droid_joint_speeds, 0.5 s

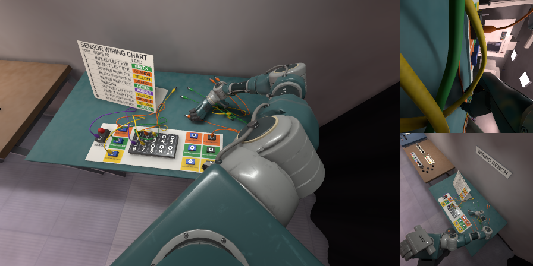R joints 32 69 -73 73 -21 61 -6, 439 -308 12, 64 46 -62, -54 84 7, 1, tips 14 35 124, 16 59 126, 6 43 72, -10 40 64, -21 39 57. Torso joints 828. Base. Head -44 64. Camera 96 -49 668, 32 -30 -90, -70 -72 0

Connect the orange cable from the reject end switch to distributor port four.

[0.02, 0.07, 0.01, 0.10, -0.01, -0.02, 0.05, 1.00, -0.003, -0.013, 0.005, -0.002, 0.012, 0.006, 0.000, 0.001, -0.010, 0.000, -0.001, -0.008, 0.001, 0.002, -0.007, 0.000, 0.000, 0.000, 0.000, 0.00, 0.00]
